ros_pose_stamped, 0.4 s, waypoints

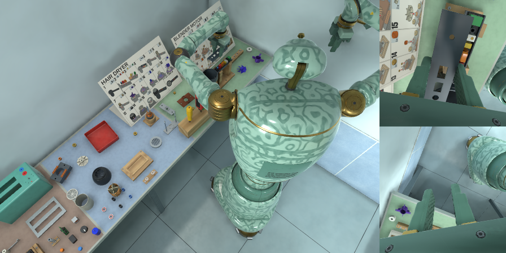R 399 -278 1162, 0 0 -100, -100 1 0, 25. L 553 224 991, -1 1 -100, -65 -76 0, 33. Base. Camera -517 327 2029, 50 4 -86, 1 -100 -4
right_pose: {position: {x: 0.3993, y: -0.2784, z: 1.1617}, orientation: {x: -0.704, y: 0.710, z: 0.002, w: 0.000}}
right_gripper: {position: 0.0251}
left_pose: {position: {x: 0.5530, y: 0.2239, z: 0.9911}, orientation: {x: -0.938, y: 0.346, z: 0.006, w: 0.003}}
left_gripper: {position: 0.0331}
base: {forward: 0.0000, left: 0.0000, turn_left: 0.000}

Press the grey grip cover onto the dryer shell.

right_pose: {position: {x: 0.3990, y: -0.2780, z: 1.1618}, orientation: {x: -0.704, y: 0.710, z: 0.002, w: 0.000}}
left_pose: {position: {x: 0.5578, y: 0.2217, z: 0.9728}, orientation: {x: -0.938, y: 0.346, z: 0.003, w: 0.003}}
left_gripper: {position: 0.0231}
